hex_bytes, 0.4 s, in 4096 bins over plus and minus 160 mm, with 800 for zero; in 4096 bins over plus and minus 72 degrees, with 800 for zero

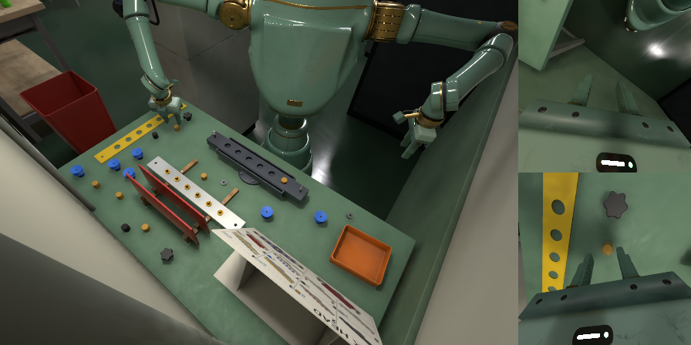R -342 751 798, 1 99 13, 99 1 -14, 42. L 491 627 551, 0 100 0, 24 0 97, 42. Base. Camera 1657, 2 81 58, 100 -2 0

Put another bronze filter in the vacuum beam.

7E084092B8008008009DA8008008008008008009D5800800800
